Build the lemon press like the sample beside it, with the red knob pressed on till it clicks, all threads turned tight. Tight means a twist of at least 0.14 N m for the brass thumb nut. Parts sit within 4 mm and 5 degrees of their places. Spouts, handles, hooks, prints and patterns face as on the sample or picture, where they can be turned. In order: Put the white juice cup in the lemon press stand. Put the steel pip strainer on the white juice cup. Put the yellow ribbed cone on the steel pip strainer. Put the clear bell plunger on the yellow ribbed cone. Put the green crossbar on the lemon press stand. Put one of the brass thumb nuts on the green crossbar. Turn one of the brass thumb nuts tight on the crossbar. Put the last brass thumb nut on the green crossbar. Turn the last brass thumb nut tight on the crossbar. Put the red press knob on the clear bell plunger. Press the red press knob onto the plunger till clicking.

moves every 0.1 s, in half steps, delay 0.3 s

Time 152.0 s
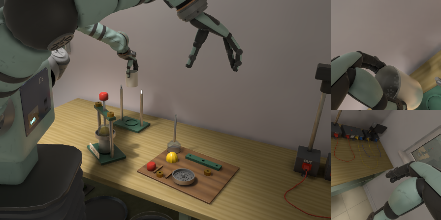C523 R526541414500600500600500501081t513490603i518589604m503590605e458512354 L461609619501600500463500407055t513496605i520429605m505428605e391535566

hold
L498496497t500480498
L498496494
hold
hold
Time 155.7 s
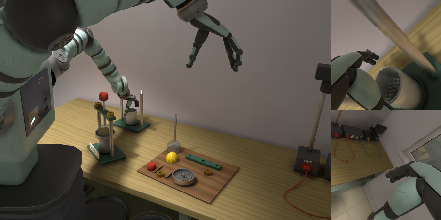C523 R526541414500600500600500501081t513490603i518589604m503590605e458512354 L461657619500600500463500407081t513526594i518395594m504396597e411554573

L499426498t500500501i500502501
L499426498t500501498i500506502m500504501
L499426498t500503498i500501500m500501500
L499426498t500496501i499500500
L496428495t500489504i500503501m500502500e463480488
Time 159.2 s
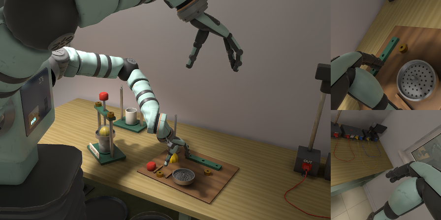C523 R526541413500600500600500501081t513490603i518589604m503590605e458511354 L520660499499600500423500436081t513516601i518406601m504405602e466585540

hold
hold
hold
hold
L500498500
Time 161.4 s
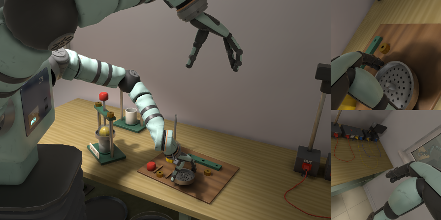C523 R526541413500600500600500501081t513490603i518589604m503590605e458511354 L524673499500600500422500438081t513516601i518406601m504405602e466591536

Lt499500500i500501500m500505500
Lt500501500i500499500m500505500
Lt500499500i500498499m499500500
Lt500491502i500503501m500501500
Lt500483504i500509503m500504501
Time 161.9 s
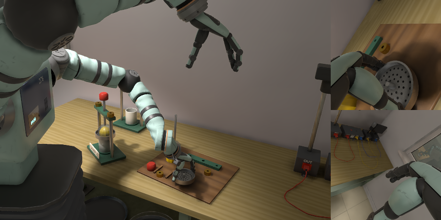C523 R526541413500600500600500501081t513490603i518589604m503590605e458511354 L524673499500600500422500438081t513512603i518410604m504414605e466591536

Lt500479504i500512503m500508501
Lt500482503
Lt500479503i499515503m500511500
Lm501511500
Li499513503
hold
L493488498
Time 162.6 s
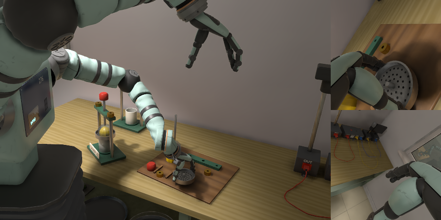C523 R526541413500600500600500501081t513490603i518589604m503590605e458511354 L524672499500600500422500438081t513508604i518413605m503414605e466591536

L488472497502498499500
L472454504502496499500
L451440518500494500500
L438438538500490500500
L437440552501490502500
L437444562501490502500e460448559
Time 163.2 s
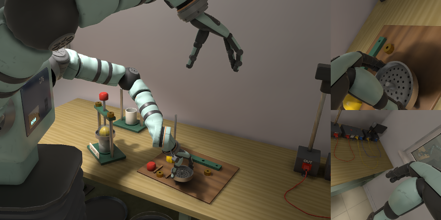C523 R526541413500600500600500501081t513490603i518589604m503590605e458511354 L521667499500600500423500437081t513508604i518413605m503414605e465589539

L440446570500490500500
L443450573501490502500
L444452574501490502500
L447454578501490502500
L446456580501492502500
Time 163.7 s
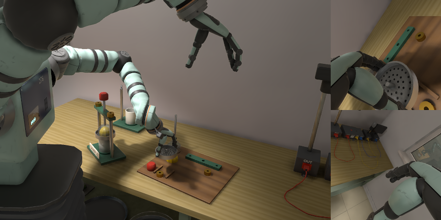C523 R526541414500600500600500501081t513490603i518589604m503590605e458511354 L503651515501600500429501429081t513508604i518413605m503414605e451573559

L446456580500492500500
L449456581500490500500
L451458580501490502500
L452458581501492502500
L453460583501492502500
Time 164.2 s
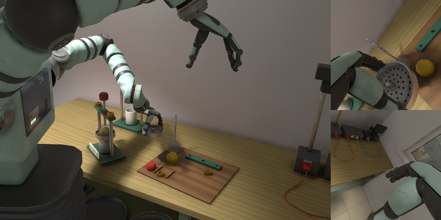C523 R526541414500600500600500501081t513490603i518589604m503590605e458511354 L489639538501600500435500424081t513508604i518413605m503414605e429558570

L456460583500490500500
L456462583500490500500
L456462586503492500500
L457464587503492500500
L458464586500490500500e442472482
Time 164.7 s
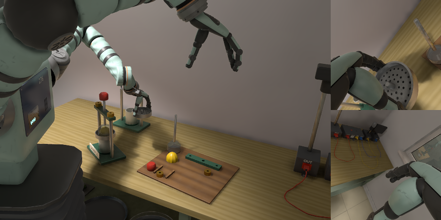C523 R526541414500600500600500501081t513490603i518589604m503590605e458511354 L476629561500600500442500418081t513508604i518413605m503414605e405543571

L461466587500490500500
L464468590503490500500
L465468591503490500500
L468470592500490500500
L472476593500488500500
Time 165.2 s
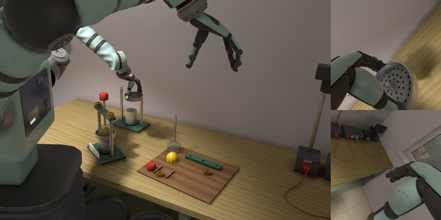C523 R526541414500600500600500501081t513490603i518589604m503590605e458512354 L465621586500600500449500414081t513508604i518413605m503414605e391534566

L480480594503488500500
L495488581503490500500
L509500557502492499500
L513504533502494499500
L506502511
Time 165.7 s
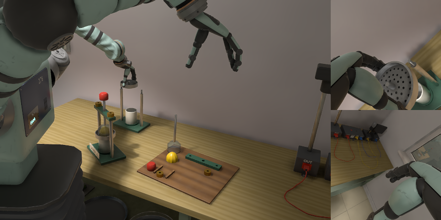C523 R526541414500600500600500501081t513490603i518589604m503590605e458512354 L459615612500600500458500409081t513508604i518413605m503414605e391534565

hold
hold
hold
hold
hold
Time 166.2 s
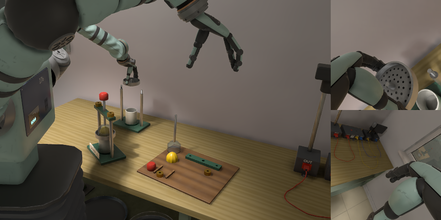C523 R526541414500600500600500501081t513490603i518589604m503590605e458512354 L461617619500600501462501408081t513508604i518413605m503414605e394535567

hold
L499494496t500480503i498512503m501511501
hold
hold
hold
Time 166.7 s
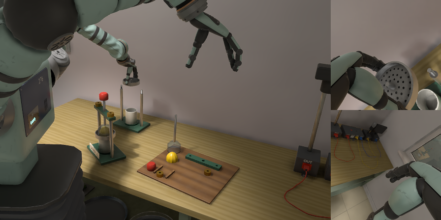C523 R526541414500600500600500501081t513490603i518589604m503590605e458512354 L461617618500600501462501408081t513508604i518413605m503414605e394536567

L496518498499500498500
L496544498498500497500
L497564500
L499576498499500498500
L498582497
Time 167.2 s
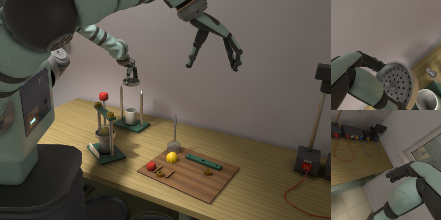C523 R526541413500600500600500501081t513490603i518589604m503590605e458512354 L460618618501600500461501408081t513508604i517412605m503414606e394536567

L498582497
L498578497
L496572495
L496552495
L498530497
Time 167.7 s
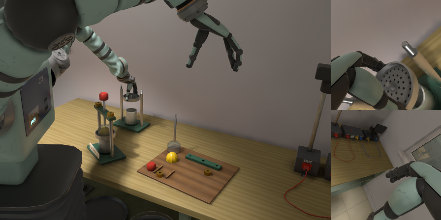C523 R526541414500600500600500501081t513490603i518589604m503590605e458512354 L461643618502600499461500408081t513508604i517412605m503415606e406547572

L498512497
hold
hold
hold
L499496498t499485503i499509502m501508500
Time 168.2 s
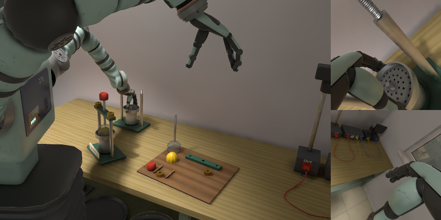C523 R526541414500600500600500501081t513490603i518589604m503590605e458512354 L460654618502600499462500408081t513508604i517412605m503415606e410552573

Lt500495501i500503501m500503500
L499494498t501500500i500499500m500499500
Lt500501500i500498499m500498500
L498492497t500501500i500498499m500498500
L498488497t500501500i500497499m500497500
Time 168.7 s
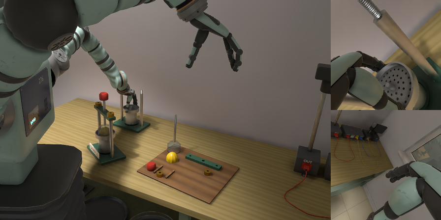C523 R526541414500600500600500501081t513490603i518589604m503590605e458512354 L461654618502600499462500408081t513510603i518412604m503414606e410552573

L498472497t500504498i500493496m500494498
L497452500t500507497i500491495m500493497
L499438498t500505497i500495497
L498430497i500497498
L498426497
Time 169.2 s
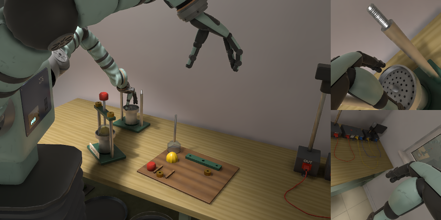C523 R526541414500600500600500501081t513490603i518589604m503590605e458512354 L461648618502600499462500408081t513515601i518408603m503408604e407549572

L499426498i500498498
L499426498
L502430499t500499500e467482490
L514438502500506500500t500499500
L530448499500512500500
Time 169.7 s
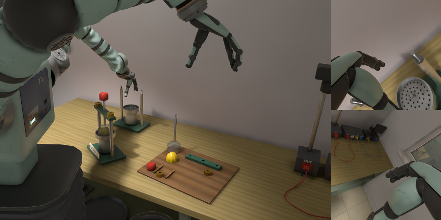C523 R526541414500600500600500501081t513490603i518589604m503590605e458512354 L461629618502600499462500408081t513517600i517408603m503405603e399539569

L554458481500520500500
L575466456500526500500
L577476439501528502500
L573488428500530500500
L568496418502528499500
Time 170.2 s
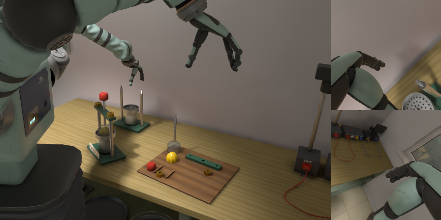C523 R526541414500600500600500501081t513490603i518589604m503590605e458511354 L472616614502600499449500414081t513516600i517409603m503405603e398539569

L563504415502528499500
L560510415500526500500
L557514414500526500500
L554520414500526500500
L553524412499526498500
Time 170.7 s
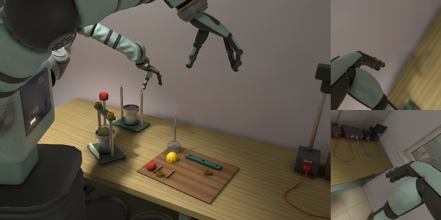C523 R526541414500600500600500501081t513490603i518589604m503590605e458511354 L492617593501600500428500431081t513516600i517409603m503405603e406543571

L549528410499526498500
L544532410500524500500
L540538412500524500500
L538544412500524500500
L533550416500524500500e554534491
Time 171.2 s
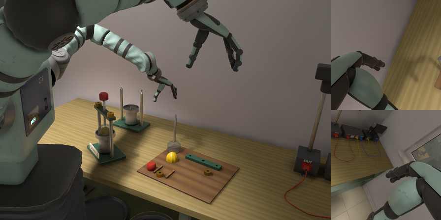C523 R526541414500600500600500501081t513490603i518589604m503590605e458511354 L506625569500600500413500450081t513516600i517408603m503405603e419550571

L525556419500524500500e556538487
L519562421499522498500e549542487
L512570427499522498500
L499578437500520500500
L490580449500516500500
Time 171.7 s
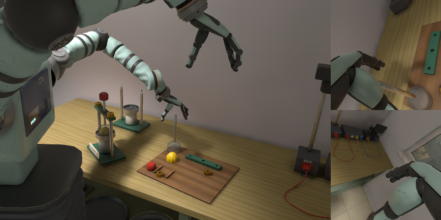C523 R526541414500600500600500501081t513490603i518589604m503590605e458511354 L515640546500600500404500471081t513516600i517408603m503405603e434561569

L487566464499512498500
L486546478500508500500
L489524489500504500500
hold
hold
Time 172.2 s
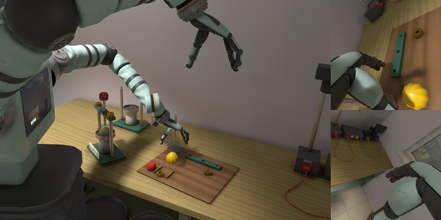C523 R526541414500600500600500501081t513490603i518589604m503590605e458511354 L514659535500600500401500484081t513516600i517408603m503405603e440572566

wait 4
Lt500499501i501499499m501501500
Lt500497502i502501501m501502501
Lt500495503i502503501m502504502
Li502502501m502504502
hold
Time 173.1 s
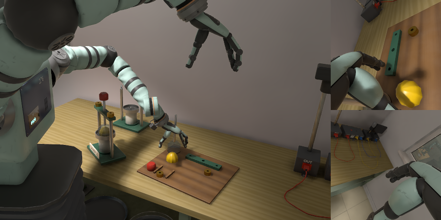C523 R526541414500600500600500501081t513490603i518589604m503590605e458511354 L514661534500600499401500485081t513515601i518409603m504406603e440575565

Lm500502501
hold
hold
L498522497t500495501i500505501m500506500
L498548497502500499500t500491501i500511501m500511500
L498554497i500511501m500512500
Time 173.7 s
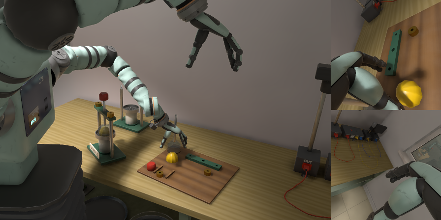C523 R526541414500600500600500501081t513490603i518589604m503590605e458511354 L514661534500600499401500485081t513511603i520411604m505410605e440575565

L498546497t500494500i500505500m500505500
L498526497
Lt500494501i500502500m500502500
Lt500497500i500501500
Lt500496500m500502500
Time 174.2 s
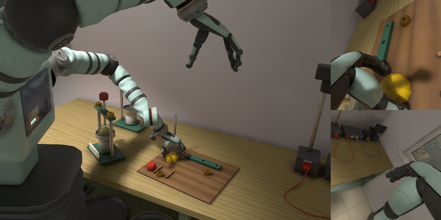C523 R526541414500600500600500501081t513490603i518589604m503590605e458511354 L514673534500600500401500485067t513501604i520422606m505422605e441583563

Lt500499500i500501500m500502500
Lt500496500i500504500m500505500
Lt500495500
Li500504500m500505500
Lt500496500i500504500m500505500
Lt500496500i500504500m500505500
Lt500496500i500504500m500505500
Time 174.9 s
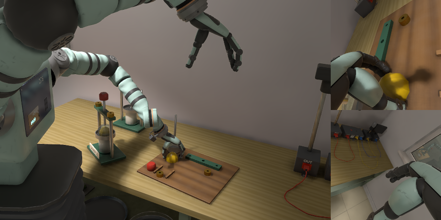C523 R526541414500600500600500501081t513490603i518589604m503590605e458511354 L514673534500600500401500485055t513494605i520426606m505427605e441584563

Lt500496500i500505500m500505500
Lt500501500i500505500m501500500
Li500505500
Lt500497500i500501500m500502500
Lt500491499i500501499m500505499
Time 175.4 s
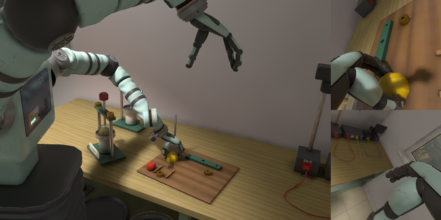C523 R526541414500600500600500501081t513490603i518589604m503590605e458511354 L514673534500600500401500485045t513490605i520432606m505433606e441584563

Lt500487499i500503500m500506499
hold
Lt500488499i499506500m500507499
Li499506499
hold
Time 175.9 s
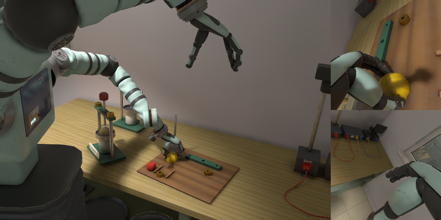C523 R526541414500600500600500501081t513490603i518589604m503590605e458511354 L514673534500600500401500485043t513489605i520433605m506433606e441584563

hold
L490478497500498500500
L479458496500494500500e491470512
L460442504500488500500e476456521
L442432517500480500500e457450529
L435430533500476500500e447444529
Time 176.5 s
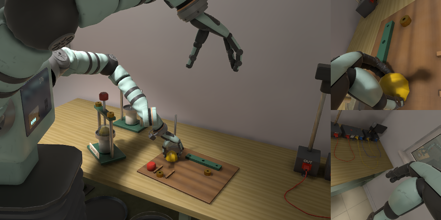C523 R526541414500600500600500501081t513490603i518589604m503590605e458511354 L512669534500600500401500483043t513489605i520434605m506434606e440581564

L435432546500476500500e446434525
L435436556501476502500e439432520
L437440562501476502500e436434515
L441440567500476500500
L442442569498476501500
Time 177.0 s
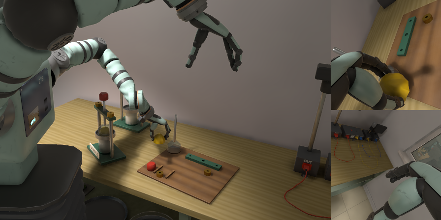C523 R526541414500600500600500501081t513490603i518589604m503590605e458511354 L497653542501600500406501465043t513489605i520434605m506434606e429568571

L443446570500476503500t502488498m499507498
L446446573501478502500
L448448576500478500500
L449450578500476500500
L451452580501476502500
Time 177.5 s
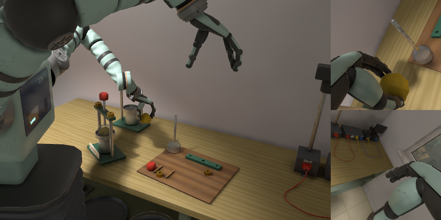C523 R526541414500600500600500501081t513490603i518589604m503590605e458511354 L480637564500600500418500443043t514490604i520434605m505434605e407545571

L452452581501476502500t499488499
L456454583500476500500
L457456585502474499500e471476482
L460460588503474500500
L464462590501474502500
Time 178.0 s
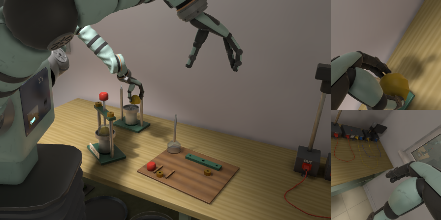C523 R526541414500600500600500501081t513490603i518589604m503590605e458511354 L467625587500600499433500426043t514490604i520434605m505434605e395532565

L473468592500472500500
L485478591500470500500
L501492573503476500500
L514504547503482500500
L512504521
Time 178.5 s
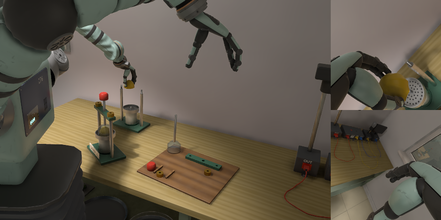C523 R526541414500600500600500501081t513490603i518589604m503590605e458511354 L459616612500600499454499411043t513490604i520435605m505434605e394530564

L502498503500496500500
hold
L496496495502500499500
hold
hold
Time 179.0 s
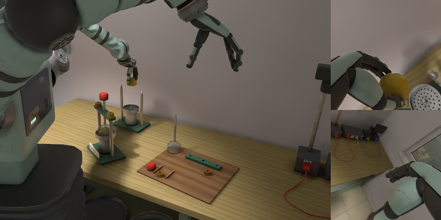C523 R526541414500600500600500501081t513490603i518589604m503590605e458511354 L461617619500600499462499407043t513490604i520435605m505434605e397533566

L498522497504500502500
L496548495
L496570495503500500500
L498582497503500500500t499487499i500504500m501506499
L496588498
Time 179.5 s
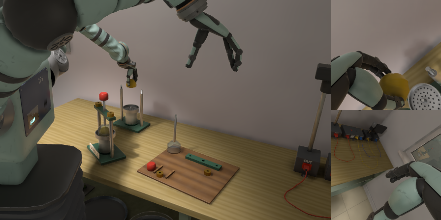C523 R526541414500600500600500501081t513490603i518589604m503590605e458511354 L461623619499600502462501407043t513490604i520435605m505434605e399536568

L498586497
L498568497
L498548497
L496530498
L498518497
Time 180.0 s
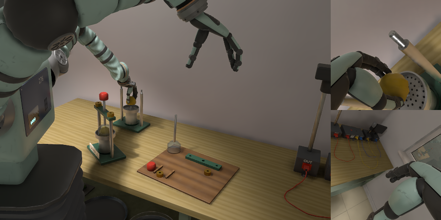C523 R526541414500600500600500501081t513490603i518589604m503590605e458511354 L461646619499600503462502407043t512489605i520434606m506433606e407549572

L498508497
hold
hold
Lt501491499i499504499m500505499
L499496498t500497500i500501500m500502500
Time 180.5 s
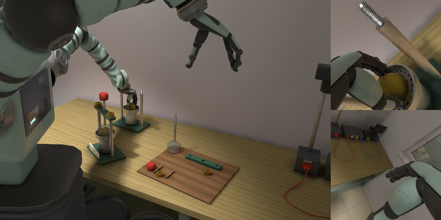C523 R526541413500600500600500501081t513490603i518589604m503590605e458511354 L460652619499600503462502407043t512489605i520434606m506433606e408553573

L499494498t500501500i500499500m500499500
Lt500501500i500499500m500499500
L498494497t500502500i500498500m500498500
L498488497t500502500i500497500m500498500
L498472497t500504500i500496500m500496500
L498454497t500502500i500496500
L499440498i500498500
L499432498t500499500
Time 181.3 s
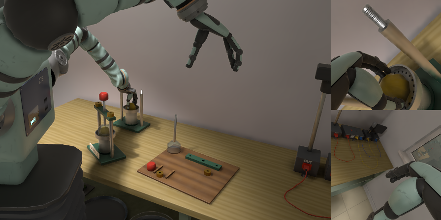C523 R526541414500600500600500501081t513490603i518589604m503590605e458511354 L461650619499600503462502407049t512492605i520431606m506431606e408552573

L498430497
L498430497m499500500
L499430498
L499430496
L508432484500502500500e476476489
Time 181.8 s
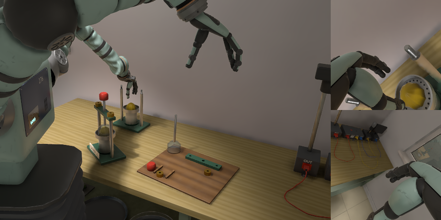C523 R526541414500600500600500501081t513490603i518589604m503590605e458511354 L461634619499600503462503407053t512493605i520428606m506428606e403542570

L524438469
L540452448499504498500
L555466431497504500500
L562478423497504500500
L563488422500504500500
